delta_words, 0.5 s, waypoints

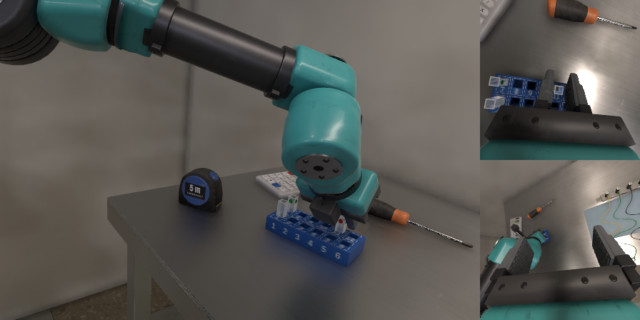R 202 -62 230, 57 63 53, 52 23 -83, 94. L 184 229 493, 44 71 55, 78 0 -63, 21. Camera 284, 3 31 95, 99 -10 0

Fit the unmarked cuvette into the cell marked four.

R right 0 L up 6 tipaway 0 open 5
